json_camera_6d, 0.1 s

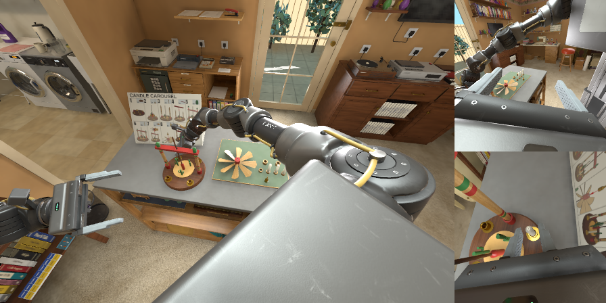R -272 -3 887, -63 57 52, -16 -75 64, 32. L -281 113 412, 95 -19 25, 28 89 -37, 110. Base. Head -39 50. Camera 757, 0 -64 -76
{"right": {"position": [-0.272, -0.003, 0.887], "rotation": [-0.756, -0.324, -0.568, -0.158, -0.752, 0.639], "gripper": 0.032}, "left": {"position": [-0.281, 0.113, 0.412], "rotation": [0.152, -0.422, -0.894, 0.276, 0.886, -0.372], "gripper": 0.110}, "base": [0.000, 0.000, 0.000], "head": [-0.689, 0.870]}

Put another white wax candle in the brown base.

{"right": {"position": [-0.251, -0.018, 0.873], "rotation": [-0.757, -0.326, -0.566, -0.155, -0.752, 0.640], "gripper": 0.032}, "left": {"position": [-0.280, 0.113, 0.412], "rotation": [0.153, -0.422, -0.894, 0.276, 0.886, -0.372], "gripper": 0.110}, "base": [0.000, 0.000, 0.000], "head": [-0.689, 0.870]}
